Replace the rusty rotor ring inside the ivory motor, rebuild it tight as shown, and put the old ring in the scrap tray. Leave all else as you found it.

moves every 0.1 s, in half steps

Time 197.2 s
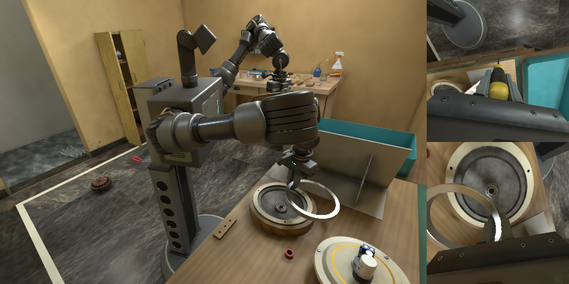C528 R564630402492599507441489580013e537539349 L576587496499600500589500545029e561501556

R385490528507466506500e481490473
R394490524507470506500e484492478
R414492520507474504500e487494483
R446494513503484503500e494496490
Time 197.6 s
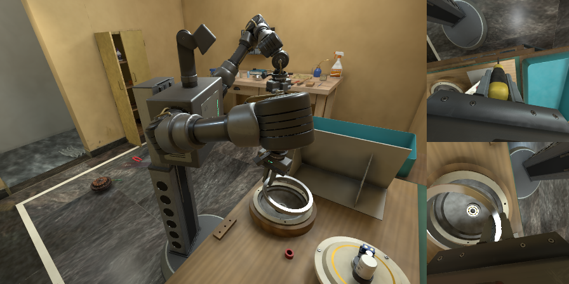C528 R544628407487598511427483566013e534538344 L576587496499600500589500545029e561501556

Re500496500
R495498503
hold
hold
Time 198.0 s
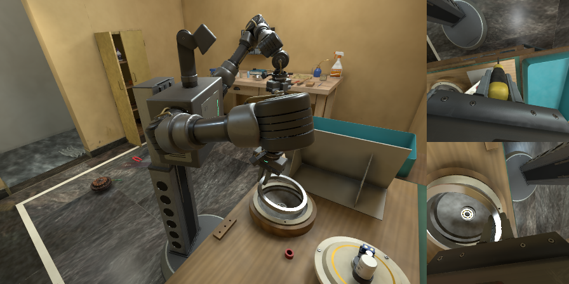C528 R541628408485598512425481564013e534538344 L576587496499600500589500545029e561501556

R500496500499500496500
R500498500
R500508498
R502518498e506512499
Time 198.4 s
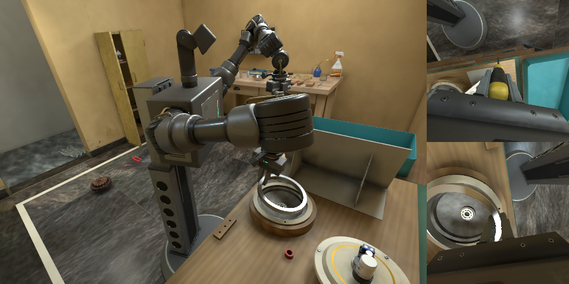C528 R541629407486598512425481563013e534539344 L576587496500600500589500545029e561501556

R502522498e508514502
R502520498497500495500e507510504
R503516497e505506505
R503514497495500493500e505504503
